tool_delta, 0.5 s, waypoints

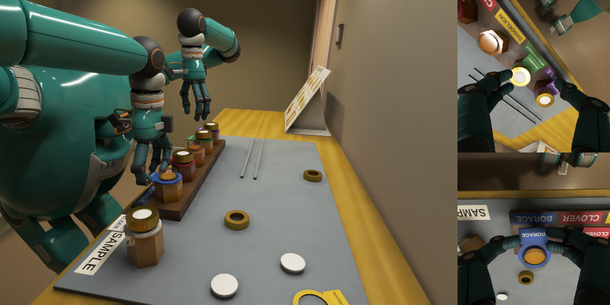R -151 255 513, -1 100 1, 15 -1 99, 35, tips 0 -27 130, 12 25 131, -12 25 131. L -98 178 788, 1 100 1, -57 0 82, 65, tips 0 42 145, 12 -40 146, -12 -40 146. Base. Camera 330, 1 36 93, 100 -2 0

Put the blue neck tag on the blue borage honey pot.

R500500488500500500506t500496500i500504500m500504500 L500500500500500500501t500500500m500500500 B500500500
